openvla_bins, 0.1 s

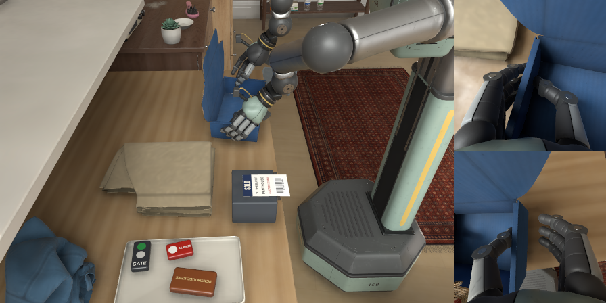R 43 -266 1299, -55 62 57, 8 -63 77, 38, tips 0 -33 146, 23 23 146, 0 23 147, -23 22 147. L 8 -66 1156, -68 60 42, -4 -61 79, 4, tips 0 12 143, 23 -9 146, 0 -10 146, -23 -10 145. Base. Camera 721, -1 -77 -64

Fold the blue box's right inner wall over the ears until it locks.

128 128 128 128 128 128 42 128 129 128 128 128 128 128 128 128 128 128 128 128 128 128 128 128 128 0 128 128 128 128 128 128 128 128 128 128 128 128 128 128 128
